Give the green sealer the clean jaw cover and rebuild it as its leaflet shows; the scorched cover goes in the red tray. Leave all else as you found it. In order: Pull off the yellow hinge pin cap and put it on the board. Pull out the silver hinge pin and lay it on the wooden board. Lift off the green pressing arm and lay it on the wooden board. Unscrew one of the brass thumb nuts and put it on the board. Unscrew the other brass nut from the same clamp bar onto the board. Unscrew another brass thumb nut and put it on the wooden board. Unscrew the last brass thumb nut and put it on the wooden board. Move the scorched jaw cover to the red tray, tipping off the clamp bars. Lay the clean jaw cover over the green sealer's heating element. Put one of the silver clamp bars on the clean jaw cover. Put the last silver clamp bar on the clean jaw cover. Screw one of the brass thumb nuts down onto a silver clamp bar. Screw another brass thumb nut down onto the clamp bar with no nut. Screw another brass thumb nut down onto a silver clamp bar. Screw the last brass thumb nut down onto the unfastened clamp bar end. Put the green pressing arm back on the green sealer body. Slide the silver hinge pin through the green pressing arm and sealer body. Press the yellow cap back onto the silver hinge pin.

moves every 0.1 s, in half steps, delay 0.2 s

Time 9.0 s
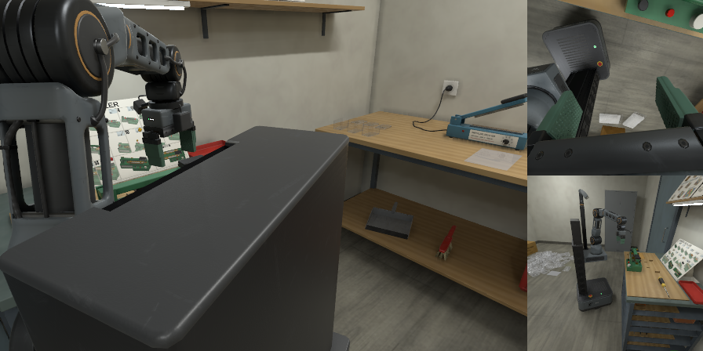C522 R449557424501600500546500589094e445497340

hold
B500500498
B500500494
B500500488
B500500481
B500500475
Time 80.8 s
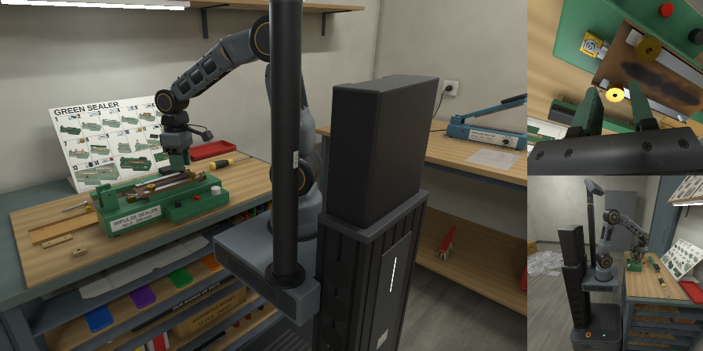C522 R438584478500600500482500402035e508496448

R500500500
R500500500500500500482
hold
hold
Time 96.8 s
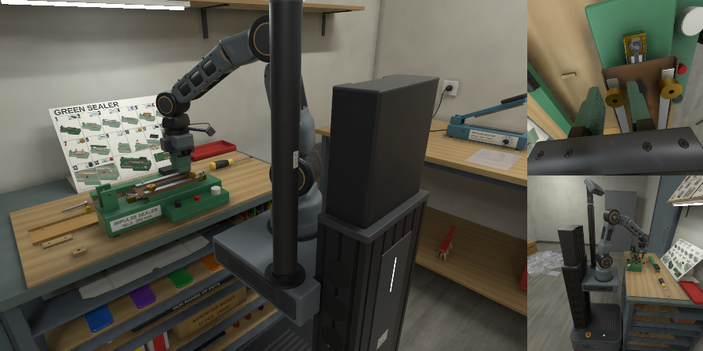C522 R438586478500600500554500416031e507496449

R500500500499566498500
R500500500500522500500
hold
hold
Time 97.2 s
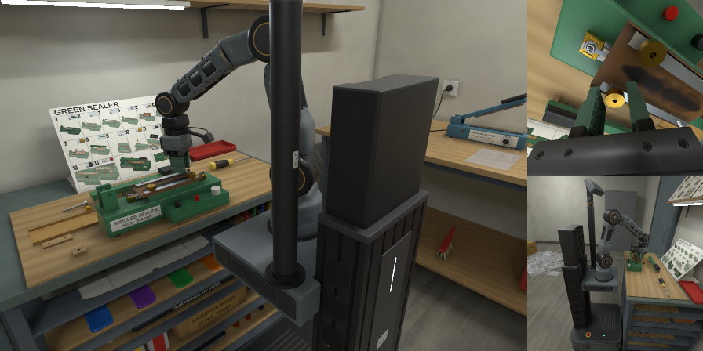C522 R438586478500600500484500401025e507496449

hold
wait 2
R500500500500450500500
R500500500500402500500
R500500500500386500500
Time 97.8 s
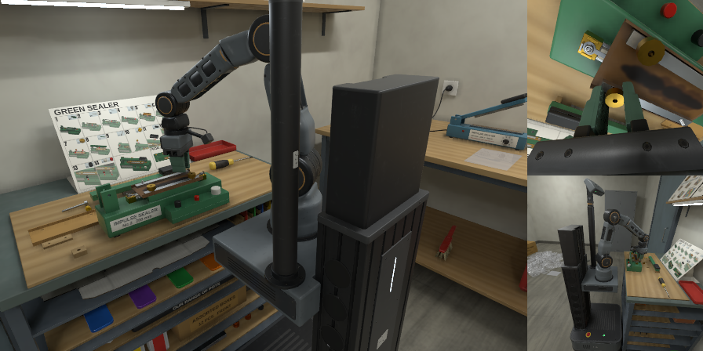C522 R438586478500600500482500402022e507496449

R500500500501384502500
R500500500501384502500
R500500500500384500500
R501500502502382499500
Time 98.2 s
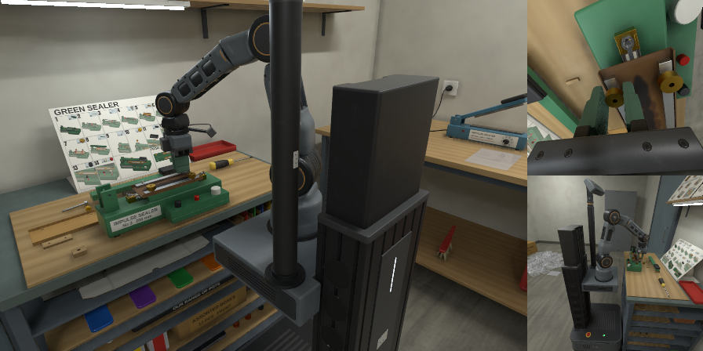C522 R438586478500600500560500420022e507496449

R501500502500382500500
R501500502500384500500
R500500500501384502500
R498500501501384502500
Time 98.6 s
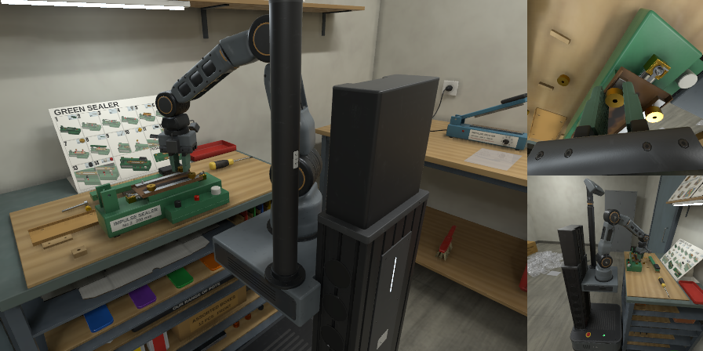C522 R438586478500600500600500498022e507496449

R498500501501384502500
R498500501501382502500
R498500501501382502500
R498500501501384502500
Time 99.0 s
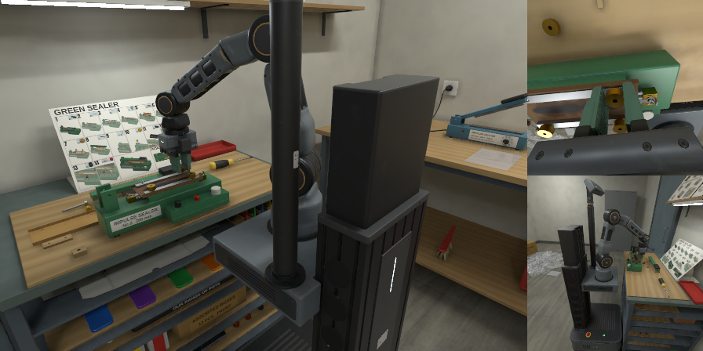C522 R438586478500600499565500576022e507496449

R498500501501384502500
R498500501501384502500
R498500501501384502500
R498500501501384502500
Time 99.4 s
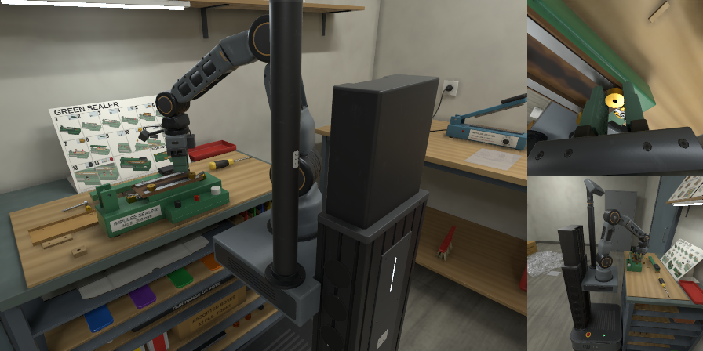C522 R438586478500600500480500598022e507496449

R500500500502384501500
R500500500502382501500
R500500500500382500500
R500500500500384500500
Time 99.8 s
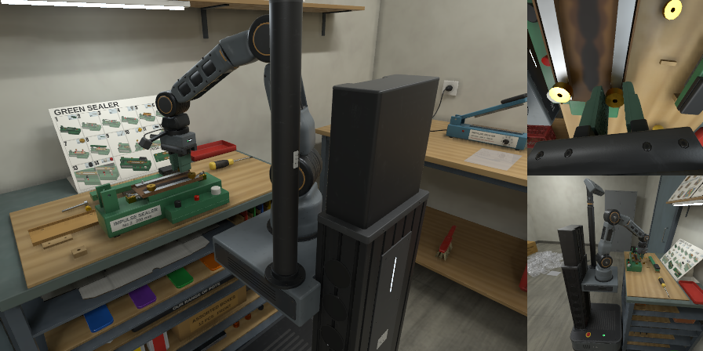C522 R438586478500600500411500546022e507496449

R500500500501384502500
R500500500501384502500
R500500500500392500500
R500498500500434500500
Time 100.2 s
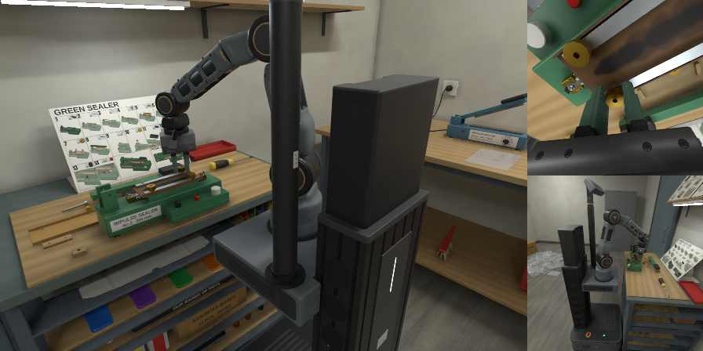C522 R438586478500600500405500469022e507496449

R500496500500478500500
hold
hold
hold
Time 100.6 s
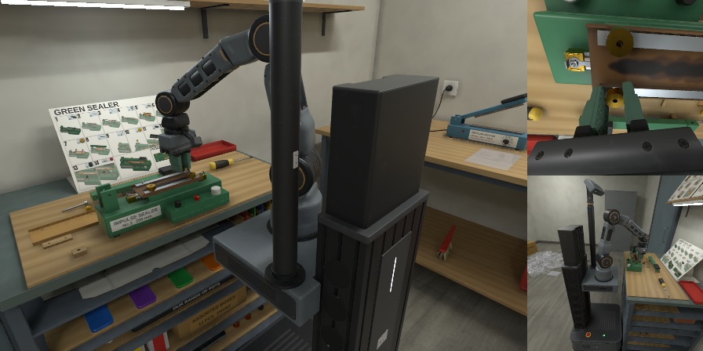C522 R438585478500600500442500419022e507496449

R500486500
R498470501500506500500
R488452503500528500500
R474440510500552500500
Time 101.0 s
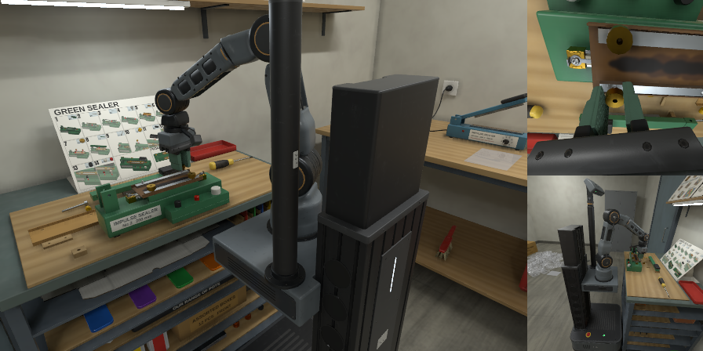C522 R438583478500600500441500419022e508496448

R453452516500572500500
R437478521499584498500
R440516522499592498500
R453550518500598500500
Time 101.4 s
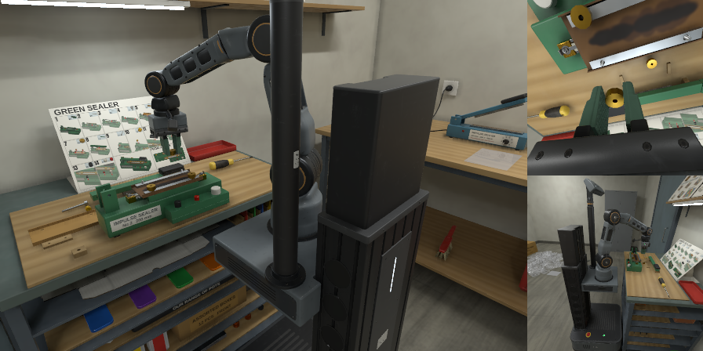C522 R430572481500600500412500453022e506496449

R468578512501600502500
R477596507501598502500
R485604505500592500500
R493602504500582500500
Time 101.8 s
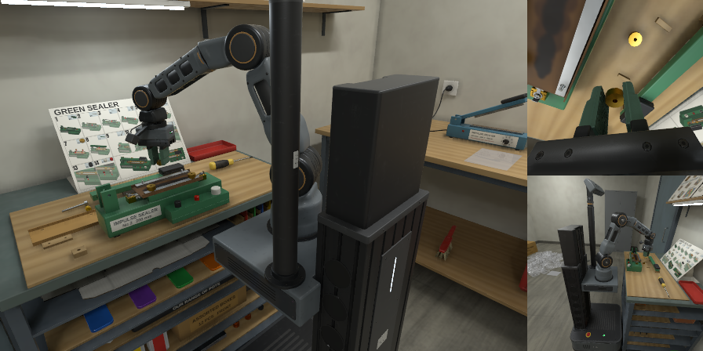C522 R421585484501600500403501525022e493500454

R499584502500564500500
R500560500501544502500
R500538500501522502500
R502522499500506500515
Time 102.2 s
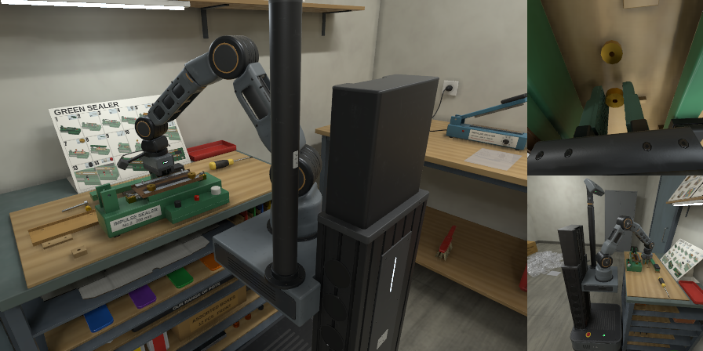C522 R419605485501600500431501573022e483506458

R500510500500502500509
R500504500500500500500
hold
hold
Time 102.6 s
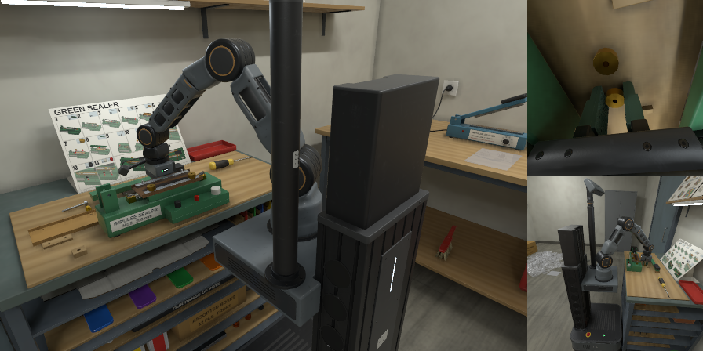C522 R419609485500600500436500577027e481507459

hold
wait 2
R500484500
R500466500500506500500
R502448499500538500500
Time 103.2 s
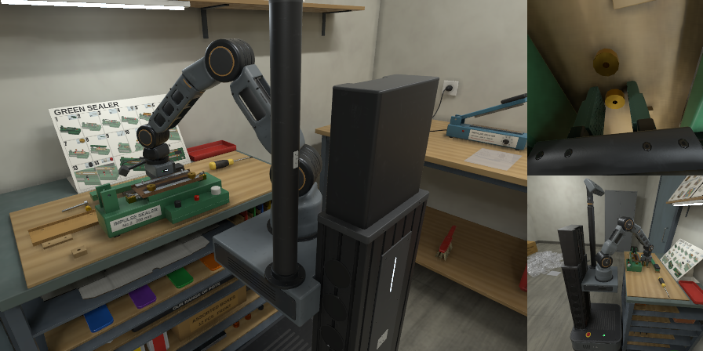C522 R419609485500600500436500577031e481507459

R501436498500572500500
R500428494500592500500
R501426489498600499500
R502428485498604499500
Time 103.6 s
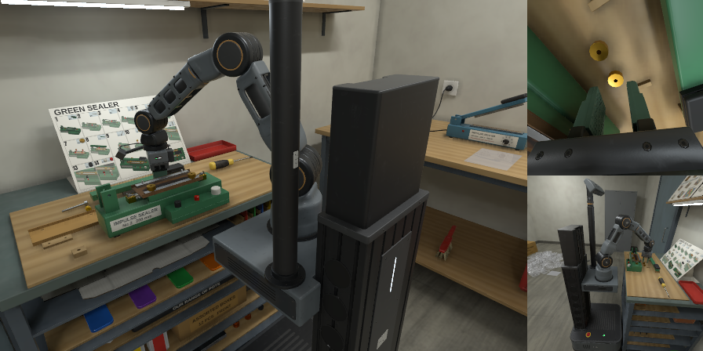C522 R419597484500600500469500595031e486504457

R503434482499606498504
R503442476500606500500
R504450472500606500500
R507456467498606499500
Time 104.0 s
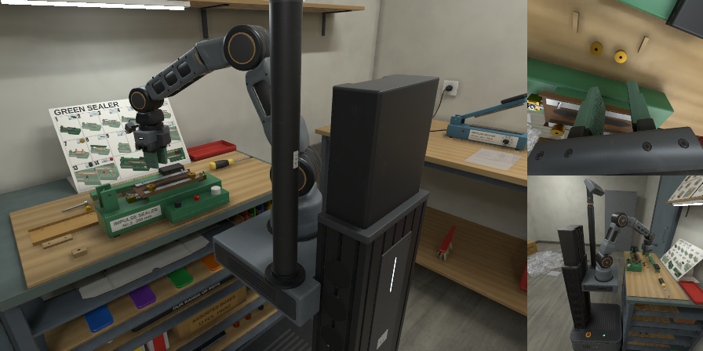C522 R419581481500600500547500588031e493501454

R507462460498606499506
R508470456500606500500
R506478450500606500500
R508488443498606499500
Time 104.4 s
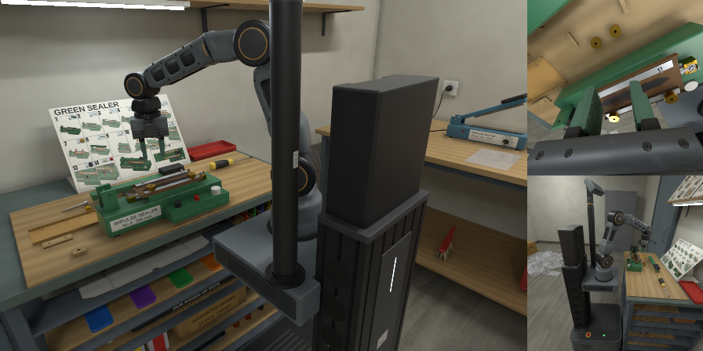C522 R421572473500600500597500526037e498498450

R511498438498606499500
R511506430500608500500
R512516428500606500500
R509530439500598500500
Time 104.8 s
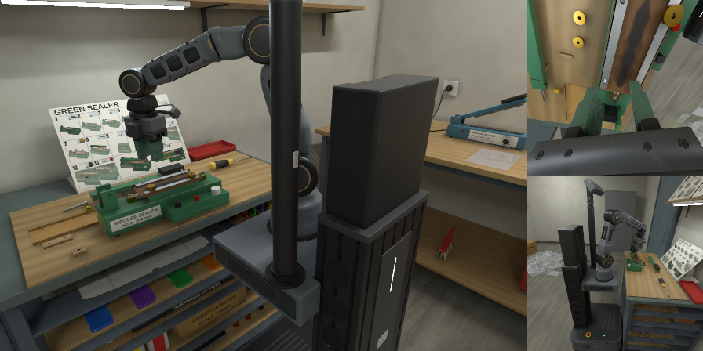C522 R423570460500600500585500447037e503497446

R506540457498588501500
R503536476498564501500
R502526491498538499500
R502514499499518498500
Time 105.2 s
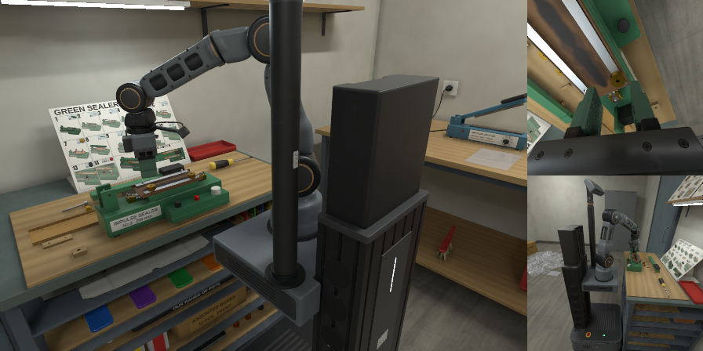C522 R425577448500600501530501405037e504497444

hold
hold
R498512501499500502495
R498524501
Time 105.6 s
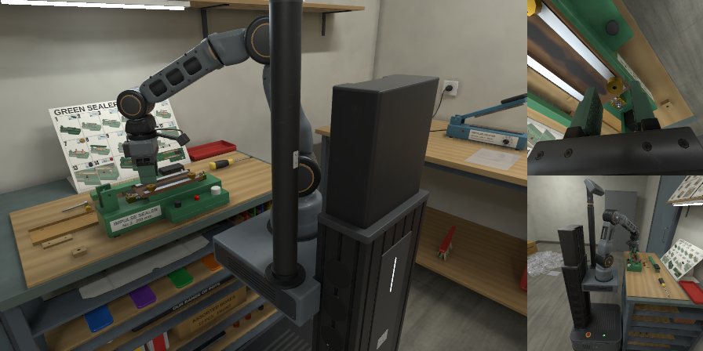C522 R425580447500600501518500402037e503497444

R501530502500500500500
R501528502
R500516500
hold
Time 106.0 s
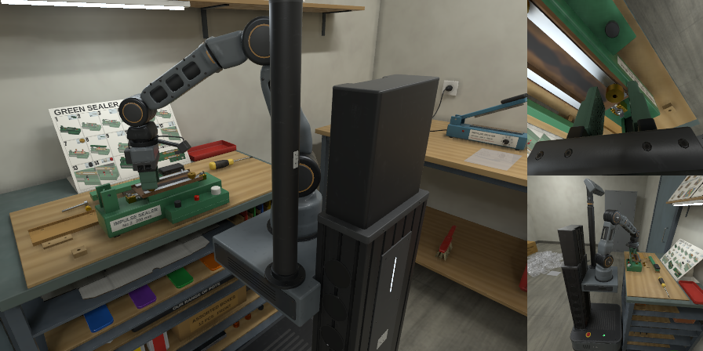C522 R425585447500600500518500402032e501497444

hold
R500500500500500500481
hold
hold
hold
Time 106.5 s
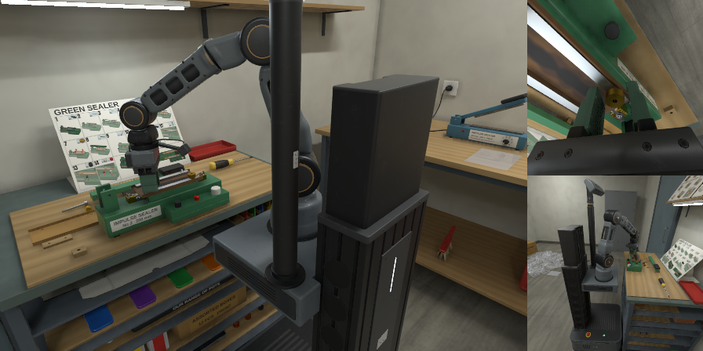C522 R425586447500600500518500402032e500497444

hold
hold
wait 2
R500500500500450500500
R500500500500400500500
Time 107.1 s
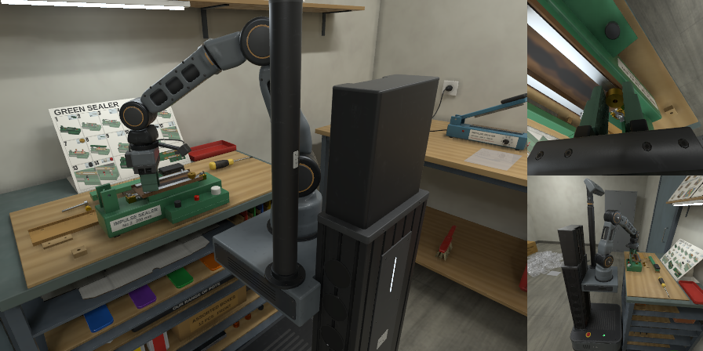C522 R425586447500600500518500402021e500497444

R500500500500386500500
R500500500500384500490
R499500498500382500500
R499500498501384502500
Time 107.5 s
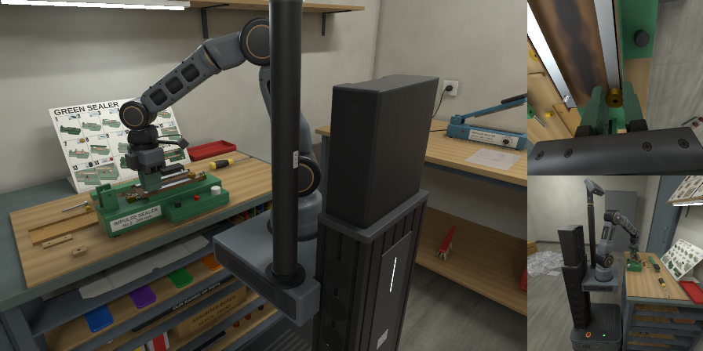C522 R425586447500600500578500437021e500498444

R499500498501384502500
R501500498500382500500
R501500498500384500500
R502500499500384500500
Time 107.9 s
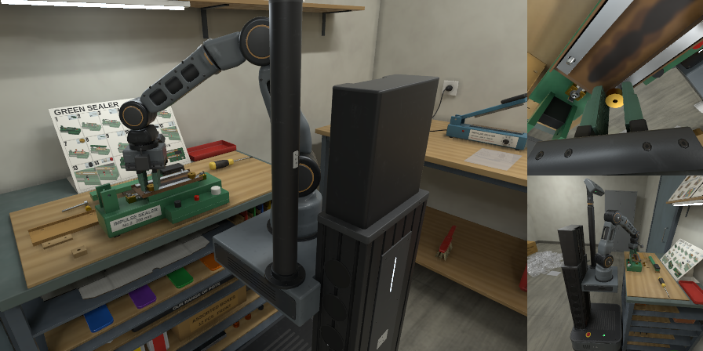C522 R425586447500600500598500522021e500498444

R502500499500382500500
R502500499500384500500
R502500499500384500500
R502500499501384502500
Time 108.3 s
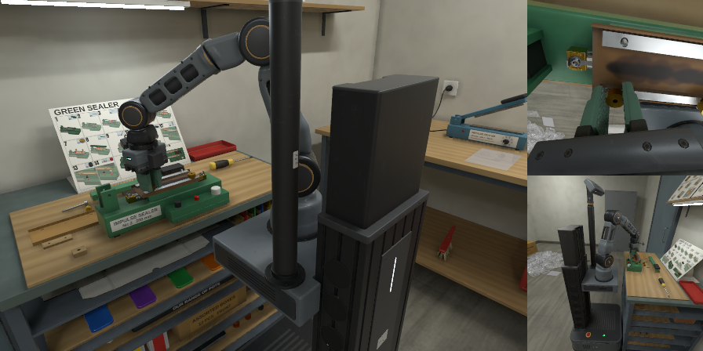C522 R425586447500600500553500585021e500498444

R502500499501384502500
R502500499500382500500
R502500499500382500500
R502500499500384500500
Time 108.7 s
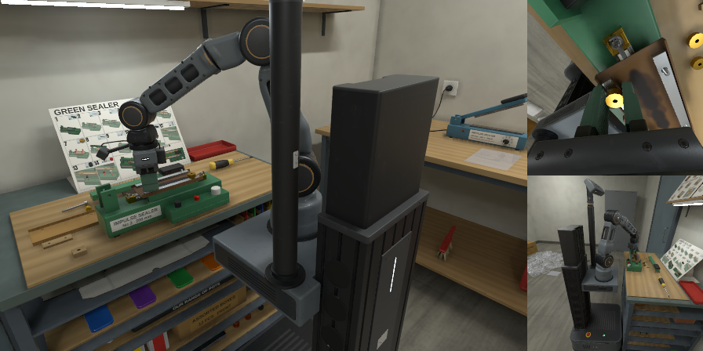C522 R424586447500600500457500590021e500498444

R502500501500384500500
R502500501500384500500
R502500501501384502500
R501500502501382502500
